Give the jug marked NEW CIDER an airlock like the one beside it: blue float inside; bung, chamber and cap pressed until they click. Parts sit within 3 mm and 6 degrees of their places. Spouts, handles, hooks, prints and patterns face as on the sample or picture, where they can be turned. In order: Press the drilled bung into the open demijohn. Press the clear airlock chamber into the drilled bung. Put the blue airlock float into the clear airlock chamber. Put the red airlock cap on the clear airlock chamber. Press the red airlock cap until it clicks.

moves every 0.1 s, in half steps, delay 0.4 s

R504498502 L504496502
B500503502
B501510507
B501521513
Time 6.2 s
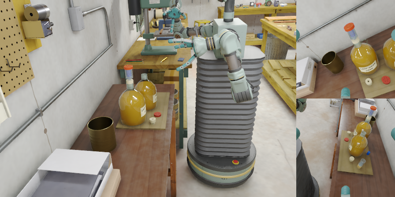C526 R540565681484537409408528527142t500418647i571541647m429541647e562605766 L529580534405524519518493598142t500582647i571459647m429459647e608631518

B502532520
B502541526
B502549532
B502556536
B502561539
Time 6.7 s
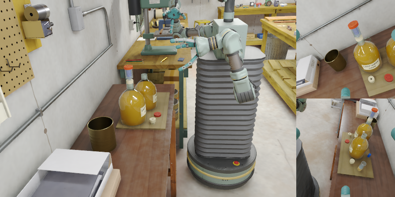C526 R538566675486536408407528525142t500418647i571541647m429541647e559605761 L531579528404525516515494599142t500582647i571459647m429459647e610631513

B502564541
L503498500 B501565542
B502565542
B502562540
B502558538
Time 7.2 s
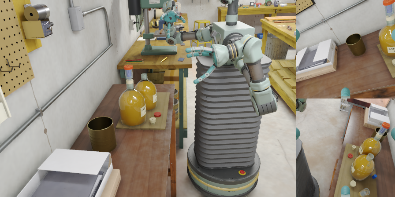C526 R532566634498537407405528513142t500418647i571541647m429541647e543604726 L543580487403525505503493600142t500582647i571459647m429459647e622631486

B501552534
B502544529
B502535523
B501525516
B501515509
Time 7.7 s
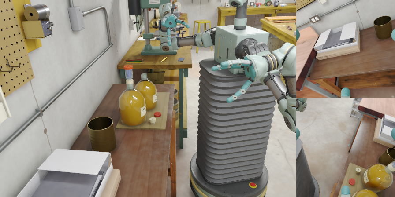C526 R531566587511537408404528499142t500418647i571541647m429541647e529604680 L563580443404525491489493599142t500582647i571459647m429459647e643631454

hold
hold
hold
hold
hold
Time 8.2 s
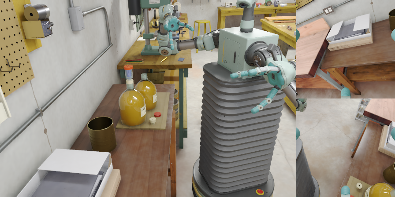C526 R534565567517537409404528493142t500418647i571541647m429541647e525605656 L574580425404524485482493598142t500582647i571459647m429459647e655630439

R500504494t500502500i498499500m502499500
R496514495503500500500t500511500i491495500m509495500
R488530495506500500500t500512500i490494500m510494500
R481544490510502502500t500511500i491495500m509495500
R473562481515502503500t500507499i491495499m509495499
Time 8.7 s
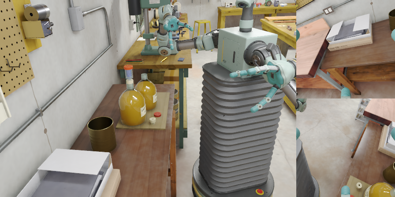C526 R533565568517537409404528493142t500418647i571541647m429541647e524604655 L574580426404525485482493598142t500582647i571459647m429459647e655631439

R469572474520502501500t500506500i491495500m509495500 L501496504
R467580471525502502500t500505500i491495500m509495500
R467582471528504502500t500506500i490494500m510494500
R468582472532504504500t500507500i490494500m510494500
R469580471534504505500t500508500i490494500m510494500
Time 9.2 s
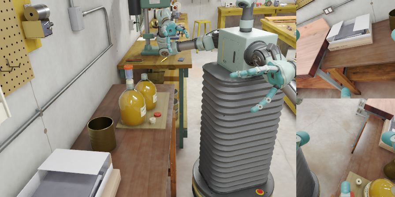C526 R530574565516543411404527496116t500433647i557533647m443533647e525607656 L574580426404525485482493598142t500582647i571459647m429459647e655631439

R471576472534504505500t500508500i490494500m510494500e486484472
R472574471534506505500t500508500i490494500m510494500
R472572474534506505500t500508500i490494500m510494500
R474568473535506504500t500508500i490494500m510494500
R475566474534506505500t500511500i495497500m505497500
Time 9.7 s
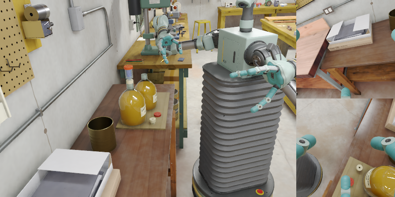C526 R522592558514561422403526503088t500443647i543525647m457525647e524605654 L574580426404525485482493598142t500582647i571459647m429459647e655630439

R475566474534506505500t500512500i495498500m505498500
R473566475534506505500t500512500i498499500m502499500
R473566475534506505500t500502499i494496498m506496498
R473564475535506507500t500509497i485491495m515491495
R472566474533506508500t500503499i496498499m504498499
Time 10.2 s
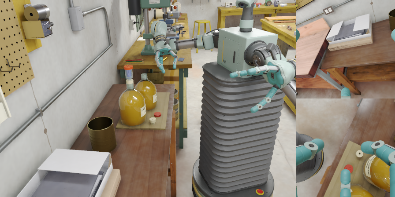C526 R516607553509579439403521513060t500457647i531518647m469518647e521601647 L574580426404525485482493598142t500582647i571459647m429459647e655630439

R472566474533506508500t500510498i492496497m508496497e489486435
R472570474532506507500t500499502i508505503m492505503
R472570474532506507500
R469574474533506508500
R469576474533506508500
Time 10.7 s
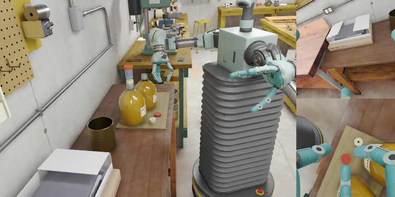C526 R510622547503591459403513521037t500468645i521512644m479512644e518596637 L574580426404525484482493598142t500582647i571459647m429459647e655630439

R468580472533506508500i502501500m498501500
R468584472531506508500
R469586474529506509500
R472584477525506507500e511524419
R476580481522504507500e515534429 L503496503
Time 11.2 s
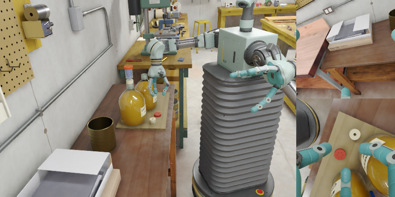C526 R503638542498598482404503527049t500467647i528516647m472516647e516594622 L574580426404525484482493598142t500582647i571459647m429459647e655630439

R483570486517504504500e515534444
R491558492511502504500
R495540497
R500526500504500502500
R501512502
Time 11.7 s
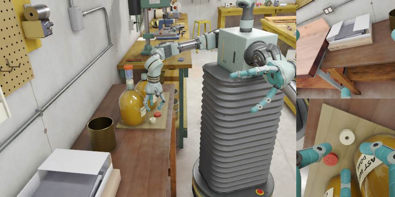C526 R497656537493600502405493530050t500467647i529517647m471517647e518596606 L574580426404525484482493598142t500582647i571459647m429459647e655630439

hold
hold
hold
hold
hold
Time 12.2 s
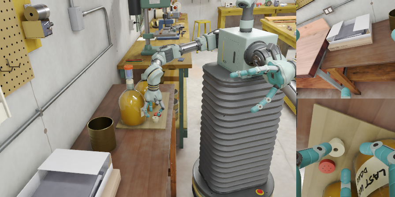C526 R496663536492599507405490531050t500467647i529517647m471517647e519600601 L574580426404525485482493598142t500582647i571459647m429459647e655630439

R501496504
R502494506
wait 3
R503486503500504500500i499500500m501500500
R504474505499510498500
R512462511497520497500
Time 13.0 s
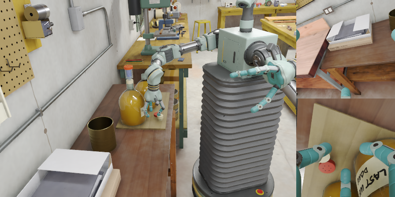C526 R496663537492599507405490530050t500467647i529517647m471517647e519600601 L574580426404525485482493598142t500582647i571459647m429459647e655630439

R521456519496530495500
R534466526496538495500
R540480531496542493500
R540500534496544493500
R538518531498544491500
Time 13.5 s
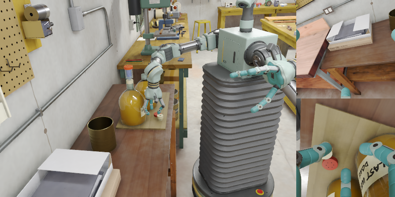C526 R497659537493600507407491537049t500467647i528517647m472517647e519599602 L574580426404525485482493598142t500582647i571459647m429459647e655630439

R528532526499540493500e505548524
R520540520499536493500
R512538514499526496500
R505532509500518497500
R504520505
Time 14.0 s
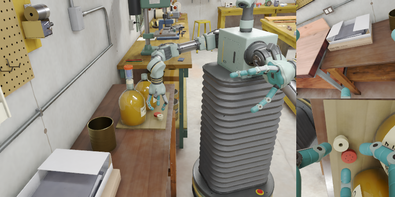C526 R504658543500600505422497563049t500467647i528517647m472517647e518600609 L574580426404525485482493598142t500582647i571459647m429459647e655630439

hold
hold
hold
hold
R501508502
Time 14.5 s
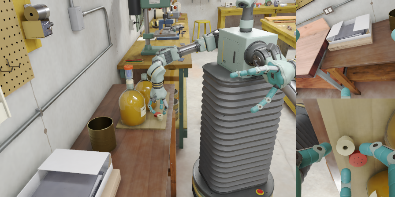C526 R506665545503600505433499574049t500467647i528517647m472517647e519608611 L574580426404525485482493598142t500582647i571459647m429459647e655630439

R501520502
R501536502
R501544502t500505500i496497500m504497500
R501536502t500506500
R503524503i496497500m504497500
Rt500506500i496497500m504497500
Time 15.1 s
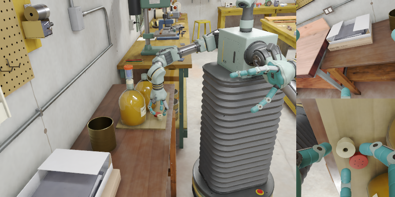C526 R506667545503600505433499574049t500467647i528517647m472517647e519609611 L574580426404525485482493598142t500582647i571459647m429459647e655630439

Rt500506500i496497500m504497500
Rt500506500i495497500m505497500
Rt500506500i495498500m505497500
Rt500502499i497499499m503499499
Rt500506497i492496496m508496496
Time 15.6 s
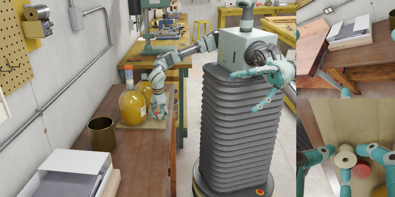C526 R506674545503600505433499574036t500475647i523513647m477513647e520613611 L574580426404525485482493598142t500582647i571459647m429459647e655630439

R500492503t500510495i487492493m513492493
R500478503t500511495i486491493m514491493
R502452509
R504420517m513492494
R503396531i487493494
R501382544
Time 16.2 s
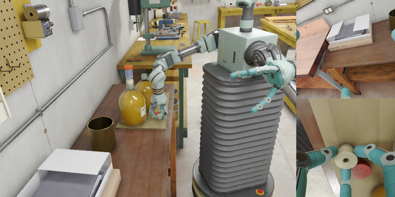C526 R506674545503600505433499574029t500478647i520512646m480512646e520613611 L574580426404525485482493598142t500582647i571459647m429459647e655630439

R496378556
R488378563
R484380567
R477382568e498424552
R471386570e502426551
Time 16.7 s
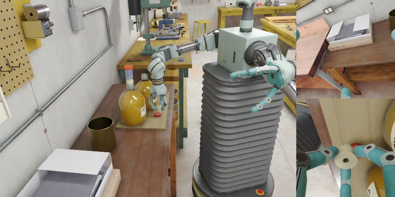C526 R506658549503600505433499574028t500479646i520511646m480511646e517603616 L574580426404525485482493598142t500582647i571459647m429459647e655630439

R464388571e506424550
R458392574
R455396576
R450406583
R445422590
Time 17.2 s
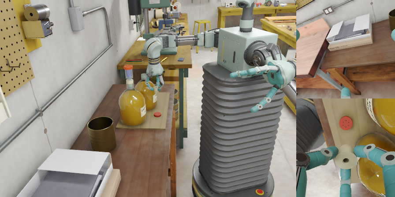C526 R502634562503600504433499574028t500479646i520511646m480511646e516586627 L574579426404525485482493598142t500582647i571459647m429459647e655630439

R448450590
R456484583
R469512564
R482526540
R493524519
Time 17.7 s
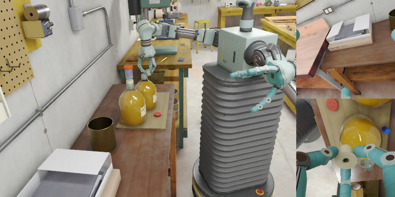C526 R493614578503600505433499574028t500479646i520511646m480511646e519570638 L574580426404525485482493598142t500582647i571459647m429459647e655630439

R501514507
hold
hold
hold
hold
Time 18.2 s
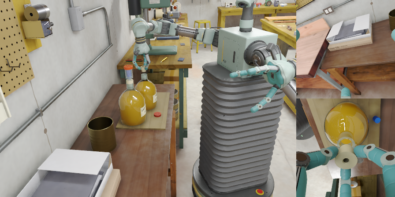C526 R486615590504600505433499574028t500479646i520511646m480511646e521569646 L574580426404525485482493598142t500582647i571459647m429459647e655630439

R501500502
R501504502498500501500
R501508502
R504510502
R504510502
R503510503
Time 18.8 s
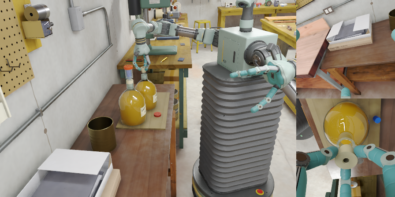C526 R486616590503600505433499574029t500479646i520511646m480511646e521570646 L574580426404525485482493598142t500582647i571459647m429459647e655630439

R503510503
R503510503
R503510503498500501500
R501510502
R501512502
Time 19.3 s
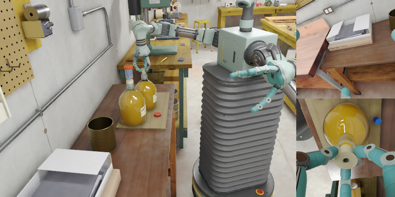C526 R486618589503600504433499574029t500479646i520511646m480511646e521571646 L574580426404525485482493598142t500582647i571459647m429459647e655630439

R503512503e496516495
R503512503e496516495
R503510503e496518495
R500510503e497512497
R503510503
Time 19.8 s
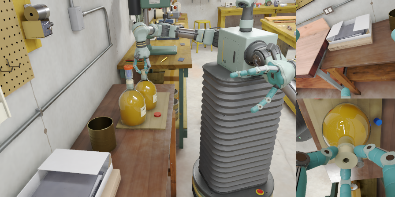C526 R486621589502600504433499574029t500479646i520511646m480511646e520573647 L574580426404525485482493598142t500582647i571459647m429459647e655630439

R503510503
hold
R500498503
hold
hold
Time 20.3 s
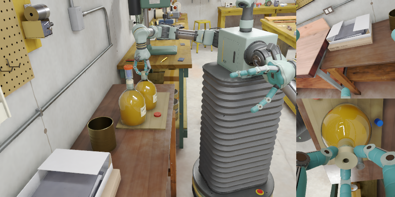C526 R486623589502600504433499574029t500479646i520511646m480511646e520576647 L574579426404525485482493598142t500582647i571459647m429459647e655630439

hold
hold
hold
R503508503t500513495i484491492m515490492
R503514503t500520490i475486485m524485485
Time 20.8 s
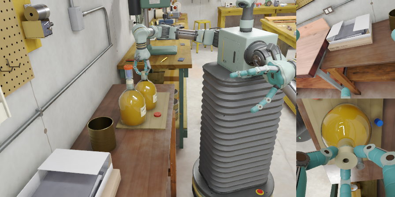C526 R486623589502600504433499574029t500479646i520511646m480511646e520576647 L574580426404525485482493598142t500582647i571459647m429459647e655630439

R503520503t500522488i473484482m527483482
R503524503
R501524504t500522489i473484483
Rm527485483
R501522504500500497500
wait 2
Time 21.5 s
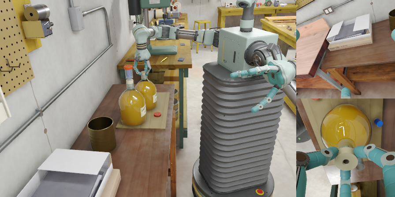C526 R486624589502600503433499574027t500479645i519511645m481511645e520576647 L574580426404524485482493598142t500582647i571459647m429459647e655630439

R501512504
R501504504t500517493i479488489m521488489
R501498504t500506498i492496497m508496497 L500496503
R501496504t500499500i500501500m499500500
Rt500498500i502501500m499501500
Rt500497500i502502500m498502500
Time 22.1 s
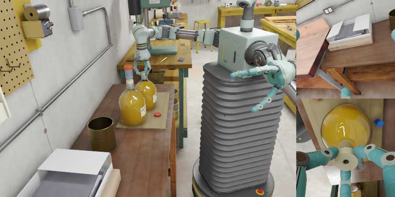C526 R486624589502600503433499574027t500480645i519511645m481511645e520577647 L574580426404524485482493598142t500582647i571459647m429459647e655630439

R503498503t500497500i503502500m497502500
Rt500494500i505503501m495503501
Ri504502501m496502501
hold
R501490502t500496500i504502500m497502500
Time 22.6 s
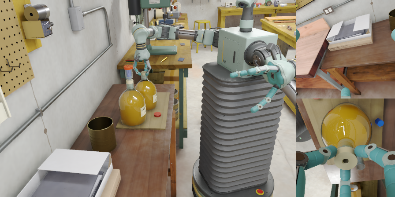C526 R486623589503600503433499574033t500476646i521512646m478512646e520576647 L574579426404525484482493598142t500582647i571459647m429459647e655630439

R501476502
R501460510
R501444526500502500500
R501450550
R499470578498506501500
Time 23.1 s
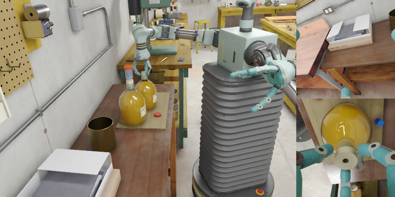C526 R486623589503600504433499574044t500470646i526515647m474515646e520576647 L574579426404525485482493598142t500582647i571459647m429459647e655630439

R499506596498508501500
R497540609497510503500e528540584
R497568606497512503500
R497586603497514503500
R498594595498516501500
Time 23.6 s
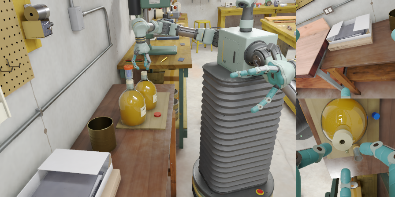C526 R486615595503600503434499575049t500468646i529517646m472516646e523570651 L574580426404525485482493598142t500582647i571459647m429459647e655630439

R499600591498514501500
R500598577500514503500
R500594561498510504500
R500580540498508501500
R501560523498504501500
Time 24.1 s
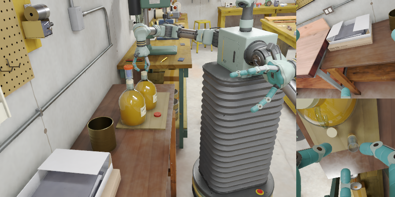C526 R485628617501600501441500581049t500468646i529517646m472516646e529580669 L574579426404525485482493598142t500582647i571459647m429459647e655630439

R502538509
hold
hold
hold
hold
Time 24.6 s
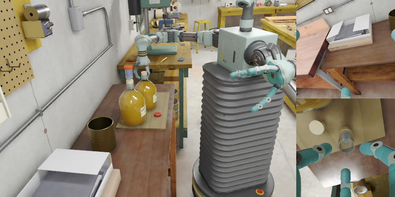C526 R484647628501600500447500585049t500468646i529517646m472516646e535591677 L574579427404525485482493598142t500582647i571459647m429459647e655630439

R500512503
R500528503
R500552503
R500568503
R501576502
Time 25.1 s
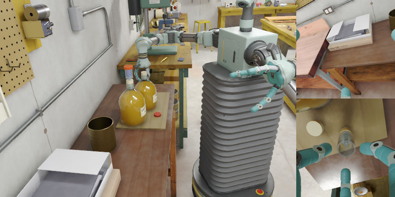C526 R484649628500600500447500585049t500468646i529517646m472516646e535592677 L574579426404525485482493598142t500582647i571459647m429459647e655630439

R501570502t500503500i497498500m503498500
R503550500t500504500i496498500m504498500
R503528500i496498500
R503512500t500504500i496498500m504498500
Rt500504500i496498500m504498500
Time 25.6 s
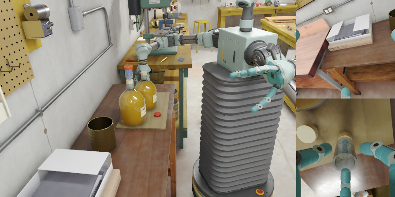C526 R484661629500600500447500585049t500468646i529517646m472516646e535597677 L574579426404525485482493598142t500582647i571459647m429459647e655630439

R501500502t500504500i496498500m504498500
Rt500504500i496498500m504498500
Rt500504500i496498500m504498500
Rt500499500i500499500m500499500
Rt500508497i489493495m511493495
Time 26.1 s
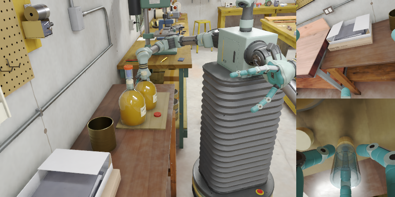C526 R484667629500600500447500585037t500474646i523514646m477513646e535601676 L574579426404525485482493598142t500582647i571459647m429459647e655630439

Rt500517492i479487488m522487488
R502498499t500524488i472484482m528484482
hold
Rt500522489i474485484
hold
hold
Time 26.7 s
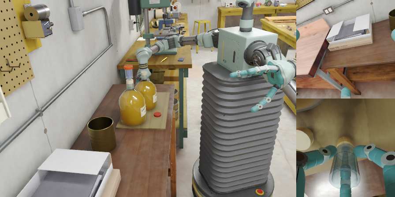C526 R484667629500600500447500585030t500476646i520511646m480511646e535601676 L574579426404525485482493598142t500582647i571459647m429459647e655630439

R501482502
R501462502500502500500
R503426497500504500500
R504396489500508500500e492458497
R505374475500510500500
R506364461500512500500
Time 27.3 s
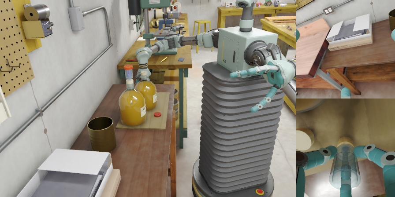C526 R484666628500600500447500585029t500477646i519511645m481512646e535601676 L574579426404525485482493598142t500582647i571459647m429459647e655630439

R504362449500514500500
R505364445500516500500
R504366441500516500500
R507366438500516500500i474486484m526483483
R508370432500516500500
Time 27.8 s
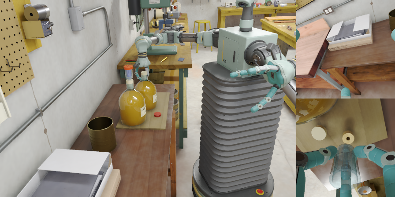C526 R484644624500600500452500588029t500477646i519511645m481512646e533592675 L574579426404525484482493598142t500582647i571459647m429459647e655630439

R508374427500516500500
R506386418500516500500
R505402408500514500500
R507442407500510500500e474464412
R506480415500508500500e475496426
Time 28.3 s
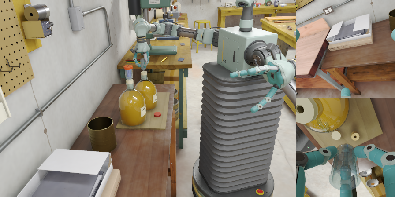C526 R485617611500600500463500593029t500477646i519512645m481511646e528576666 L574579426404525484482493598142t500582647i571459647m429459647e655630439

R504512441
R504524468
R502522490
hold
hold
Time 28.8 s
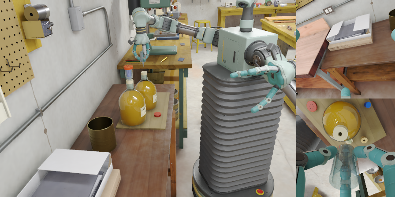C526 R486603592500600501470499596029t500477646i519512645m480511646e523565650 L574580426404525485482493598142t500582647i571459647m429459647e655630439

hold
hold
R501498502
R501500502
R503504503499500498500
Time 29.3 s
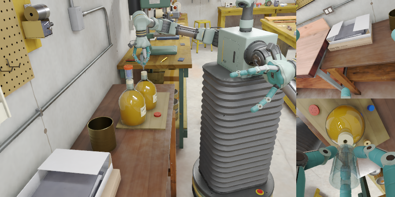C526 R486606590500600501471500596029t500477646i519512645m480511646e522568647 L574579426404525485482493598142t500582647i571459647m429459647e655630439

R501506504497500497500
R501508504
R500510503
R501510502499500498500
R503510503
R503510503i475485485
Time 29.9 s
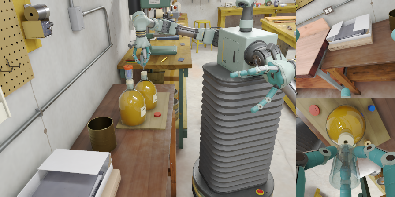C526 R486607589501600500471500596029t500477646i519512645m480511646e521568647 L574579426404525485482493598142t500582647i571459647m429459647e655630439

R503512503
R503512503
R503512503
R501512502
R501512502
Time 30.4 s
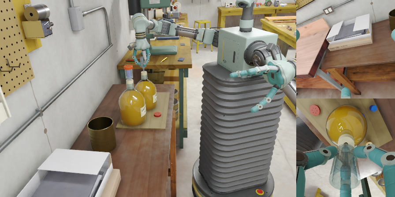C526 R486609590502600499471501596029t500477646i519511645m480511646e521570647 L574579426404525485482493598142t500582647i571459647m429459647e655630439

R501512502
R503510503
R503512503
R503512503
R501512502
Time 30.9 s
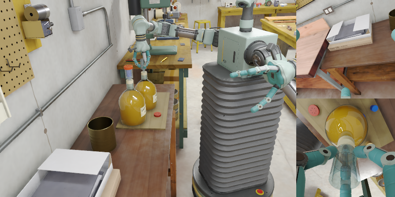C526 R486612590502600499471501596029t500477646i519511645m481511646e521572648 L574579426404525485482493598142t500582647i571459647m429459647e655630439

R501508502
hold
R501498502
hold
hold
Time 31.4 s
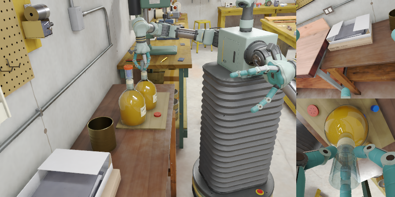C526 R486615590502600499471501596029t500477646i519511645m480511646e521574648 L574579426404525485482493598142t500582647i571459647m429459647e655630439

hold
Rm526482482
hold
R501502502
R501508502
